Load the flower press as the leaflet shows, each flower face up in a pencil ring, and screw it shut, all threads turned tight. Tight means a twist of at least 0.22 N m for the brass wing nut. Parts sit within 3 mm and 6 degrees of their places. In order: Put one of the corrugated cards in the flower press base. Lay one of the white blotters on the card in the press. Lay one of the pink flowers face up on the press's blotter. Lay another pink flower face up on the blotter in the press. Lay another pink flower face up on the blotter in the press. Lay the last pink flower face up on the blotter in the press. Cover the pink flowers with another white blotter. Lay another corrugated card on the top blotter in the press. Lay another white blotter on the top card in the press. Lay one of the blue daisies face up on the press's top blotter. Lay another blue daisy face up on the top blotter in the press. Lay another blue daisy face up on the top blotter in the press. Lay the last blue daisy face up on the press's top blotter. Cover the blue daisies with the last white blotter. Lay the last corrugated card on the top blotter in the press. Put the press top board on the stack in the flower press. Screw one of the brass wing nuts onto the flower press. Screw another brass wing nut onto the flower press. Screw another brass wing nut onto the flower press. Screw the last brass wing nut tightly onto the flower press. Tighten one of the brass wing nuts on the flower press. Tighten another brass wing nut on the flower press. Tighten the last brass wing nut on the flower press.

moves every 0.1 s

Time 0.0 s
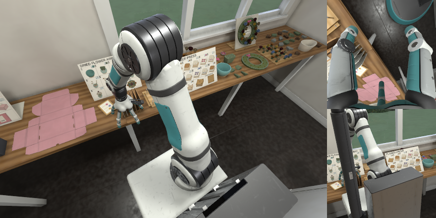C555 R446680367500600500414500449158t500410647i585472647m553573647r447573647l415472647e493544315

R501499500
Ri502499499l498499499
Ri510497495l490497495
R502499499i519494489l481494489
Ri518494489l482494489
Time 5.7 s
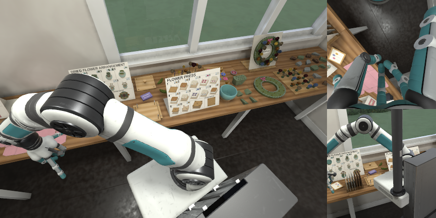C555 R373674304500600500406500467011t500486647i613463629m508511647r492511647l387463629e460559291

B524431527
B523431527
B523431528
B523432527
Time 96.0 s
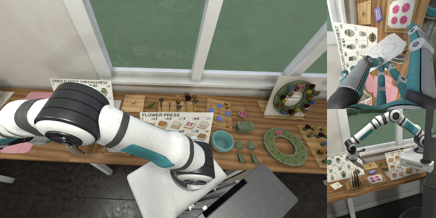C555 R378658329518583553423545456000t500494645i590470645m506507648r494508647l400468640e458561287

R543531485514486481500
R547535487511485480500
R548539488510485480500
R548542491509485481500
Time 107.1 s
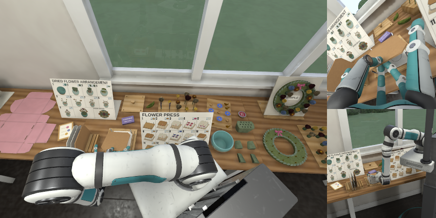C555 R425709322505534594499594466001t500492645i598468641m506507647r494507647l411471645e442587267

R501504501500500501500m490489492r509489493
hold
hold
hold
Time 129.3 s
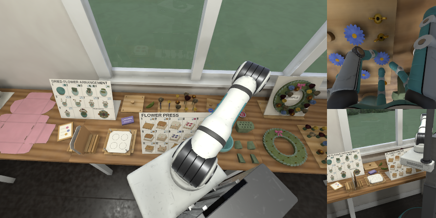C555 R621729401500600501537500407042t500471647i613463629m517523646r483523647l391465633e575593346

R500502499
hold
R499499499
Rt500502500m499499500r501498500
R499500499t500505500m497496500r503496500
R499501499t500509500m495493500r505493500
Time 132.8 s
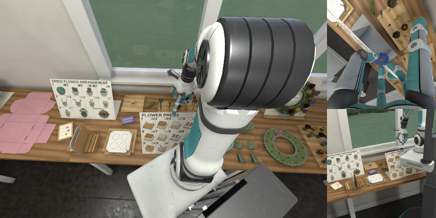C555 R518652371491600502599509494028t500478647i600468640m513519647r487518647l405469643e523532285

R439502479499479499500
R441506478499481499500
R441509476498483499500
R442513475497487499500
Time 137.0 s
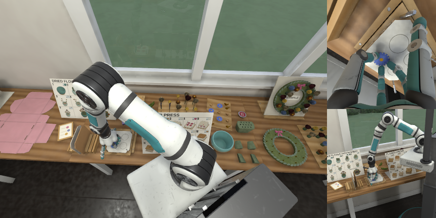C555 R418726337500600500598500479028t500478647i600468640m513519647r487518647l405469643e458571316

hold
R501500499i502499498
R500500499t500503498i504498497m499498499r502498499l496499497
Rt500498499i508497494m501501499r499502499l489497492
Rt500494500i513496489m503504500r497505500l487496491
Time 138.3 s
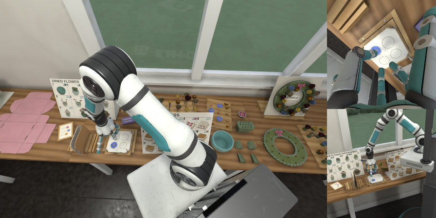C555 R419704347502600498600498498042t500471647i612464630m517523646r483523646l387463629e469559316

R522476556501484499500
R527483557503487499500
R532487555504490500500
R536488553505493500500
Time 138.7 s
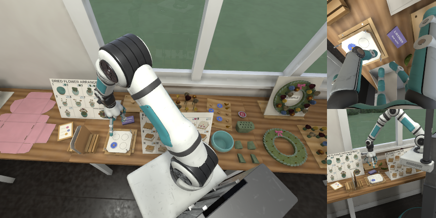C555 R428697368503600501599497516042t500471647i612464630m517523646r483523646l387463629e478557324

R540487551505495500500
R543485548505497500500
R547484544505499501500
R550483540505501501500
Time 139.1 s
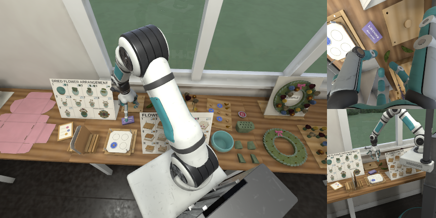C555 R448690392502600508597497522042t500471647i612464630m517523646r483523646l387463629e489554329

R552481536504503500500
R554481532504504500500
R557480527504506500500
R559480523504507501500
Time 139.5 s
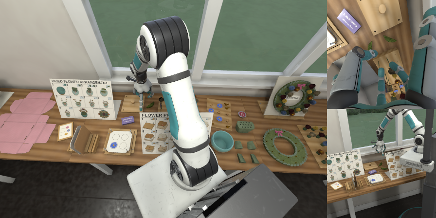C555 R471682407501599514599496516042t500471647i612464630m517523646r483523646l387463629e501550330

R560479519503508501500
R561480515503510501500
R562480511503511501500
R563482507502512501500
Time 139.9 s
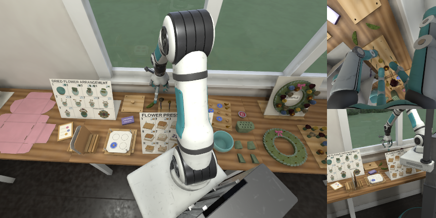C555 R494675413501598518600498504042t500471647i612464630m517523646r483523646l387463629e513545327

R564483503502513501500
R564484500502514501500
R564487495501515502500
R565490492500516502500
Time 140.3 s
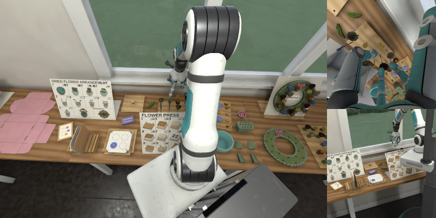C555 R521668415502598520599501484042t500471647i612464630m517523646r483523646l387463629e523542322

R565492490500516502500
R564496488500516503500
R564501485500516503500
R564506483499515502500
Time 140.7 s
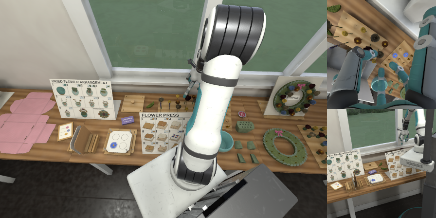C555 R549665410502598519592506461042t500471647i612464630m517523646r483523646l387463629e532541320

R562512482498514502500
R559518482498513503500
R556526482497511502500
R553533481496508501500
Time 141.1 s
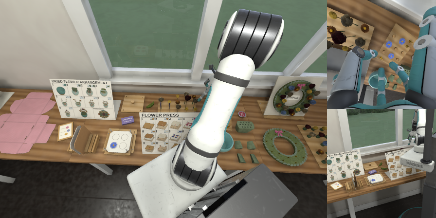C555 R579674402500599516581509442042t500471647i612464630m517523646r483523646l387463629e543545323

R547540482496504501500
R541546484496500500500
R533553485495496499500
R526557487495492499500
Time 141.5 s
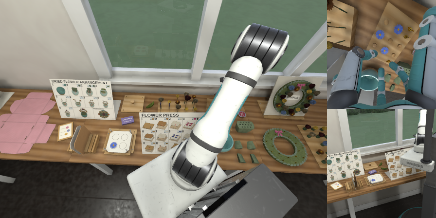C555 R597694394499600509580506440042t500471647i612464630m517523646r483523646l387463629e557557332

R518559488495488499500
R511558490495486498500
R504551492496486498500
R500540494498488499500
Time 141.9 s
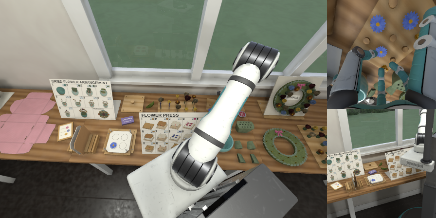C555 R602719390499600501590501456042t500471647i612464630m517523646r483523646l387463629e567573341

R499521496499493499500
R499506498
hold
hold
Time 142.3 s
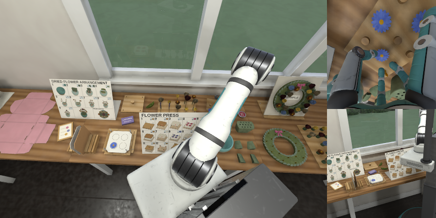C555 R602725389500600500593500462042t500471647i612464630m517523646r483523646l387463629e568577343

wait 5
R498499499
hold
hold
hold
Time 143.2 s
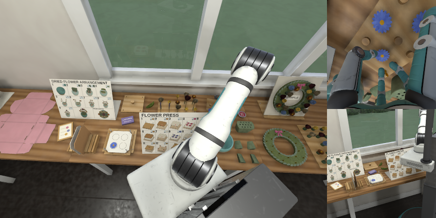C555 R602725389500600500592500462042t500471647i612464630m517523646r483523646l387463629e568577343

R500504499
R500510499500499500500
R500512499
R500510500
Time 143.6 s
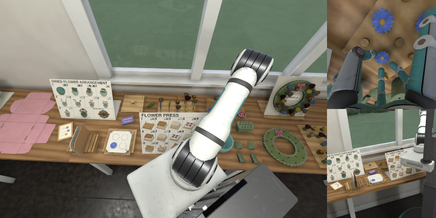C555 R602728389500600500593500463042t500471647i612464630m517523646r483523646l387463629e569580345

R500505499
hold
R500499499
hold
Rt500502500m499499500r501499500
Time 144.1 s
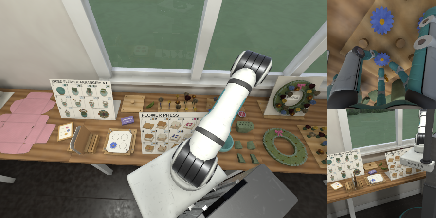C555 R602730389500600500593500463042t500471647i612464630m517523646r483523646l387463629e569581345

R499500499t500506500m497496500r503496500
R499501499t500509500m495494500r505494500
Rt500506500m494492500r503496500
Rt500500499m497496500r503496500
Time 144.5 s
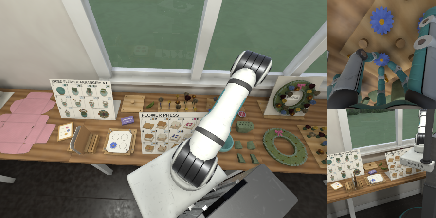C555 R602730389500600500593500463030t500478647i612464630m514519647r486519647l387463629e569581345

Rm497495500r503496500
Rt500505498m499498498r502498498l501501501
Rt500508497i497501503m497497497r503497497l505502505
R499498499i494502505l506502505
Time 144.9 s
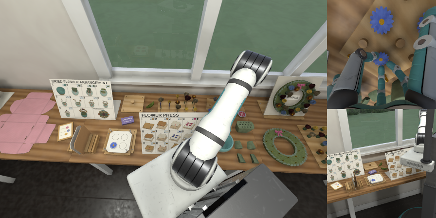C555 R602730389500600500593500463028t500477647i612464630m513517647r487518646l389464630e569581345

R500486500t500508497i493502506l506502505
R499470502501500499500i494502505m497496498l506502505
R496453505502499497500i494502505l506502505
R491441509502498496500i495502504l506502504
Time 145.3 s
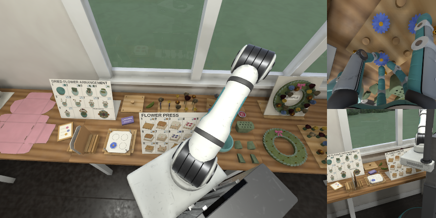C555 R602719390502600502593499463028t500479647i604466637m513518647r487519646l396466637e565572342

R484438511503497496500
R477440512503497496500i499500500l504501502
R469443513503497496500l505502503
R463446514504496497500i499500500l506502503
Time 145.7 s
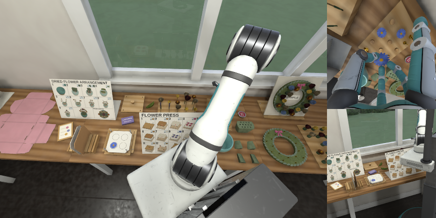C555 R595695395508600506594495467028t500479647i601467639m513518647r487519646l401468640e552555333

R457451513504496498500i496501503
R453456512504496499500i494502503
R448460511505496499500
R445464510505495500500i498501501
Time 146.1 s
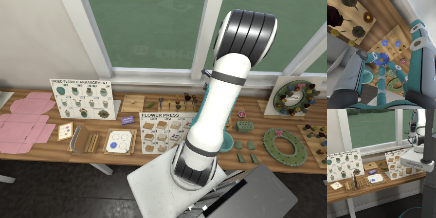C555 R573673402511598514596493473028t500479647i595469642m513518647r487519646l407470643e538543322

R442469508504495501500i498501501
R440473507504495501500
R439477505504495502500
R438481503504495503500
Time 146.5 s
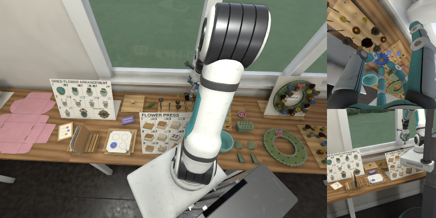C555 R547661406509597521598495480028t500479647i594470643m513518647r487519646l407470643e528538313

R436485502504494503500
R435488501503494503500
R435491499503495504500
R435495497503495505500
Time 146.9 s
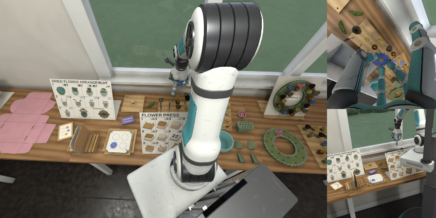C555 R519655407504596527599499487028t500479647i593470643m513518647r487519646l407470643e521535307

R435498495502495505500
R435501493501495505500
R436505491500496505500
R436509490500496506500
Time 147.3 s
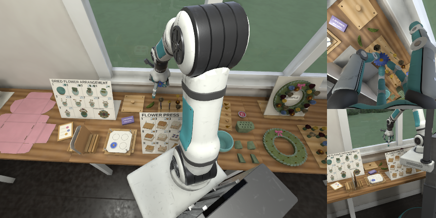C555 R490656404496596529600506494028t500479647i593470643m513518647r487519646l407470643e515536307

R437512488500497506500
R439516486499498505500
R440520483498498505500
R442524481497499505500
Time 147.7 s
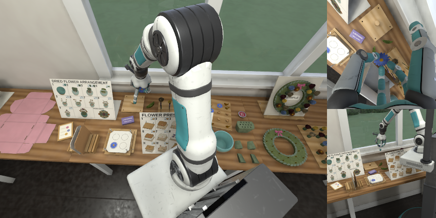C555 R463662398489596527599512497028t500479647i593470643m513518647r487519646l407470643e507538311

R446529478497500504500
R450533475496501504500
R455538471495503503500
R461542470494504502500
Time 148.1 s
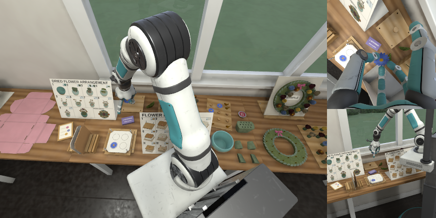C555 R441676387486597522599516494028t500479647i593470643m513518647r487519646l407470643e495544317

R469546467493504501500
R476549464493506500500
R485550461492507498500
R493550459492507497500
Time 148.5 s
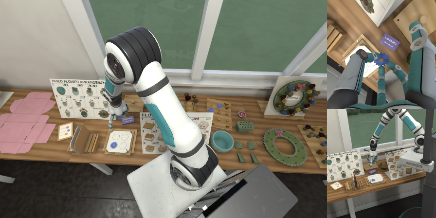C555 R429697372489599513598513484028t500479647i593470643m513519647r487519646l407470643e481554322

R502548458492507495500
R508544459492506494500
R511535465494505495500
R511526473495504496500
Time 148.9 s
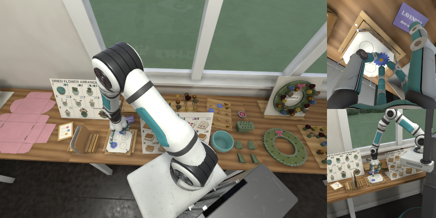C555 R432717355498600503597503474028t500479647i593470643m513519647r487519646l407470643e470563324

R507513485
R503503495
hold
R501499500
hold
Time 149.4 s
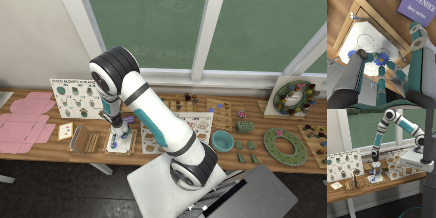C555 R433720351500600500596500472028t500479647i593470643m513519647r487519646l407470643e468565324

hold
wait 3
R503499500
hold
hold
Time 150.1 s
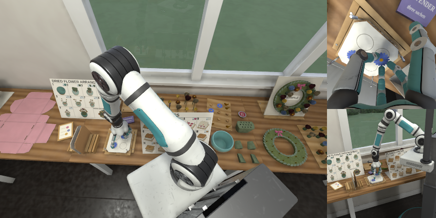C555 R433720351500600500596500472028t500479647i593470643m513519647r487519646l407470643e468565324

hold
R502505501
R503510502500500499500
R502511502
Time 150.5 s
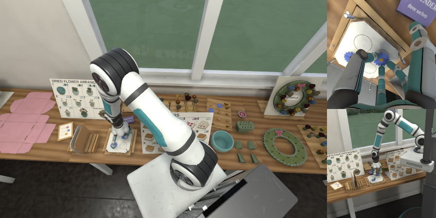C555 R434723351501600500596499473028t500479647i593470643m513519647r487519646l407470643e467567325

R501509501
R502506499
hold
hold
hold
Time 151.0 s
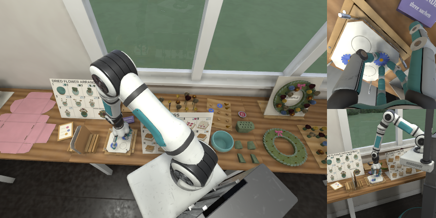C555 R434726351501600500596499472028t500479647i593470643m513519647r487519646l407470643e466569326

R500499500t500505498i502499499m497496498r502496498l498499499
R500500499t500500499i509497495m500499499r500499499l491497495
R500500499t500495500i515495490m502503500r498503500l486495491
Rt500493500i515495489m503504500r497504500l484495488
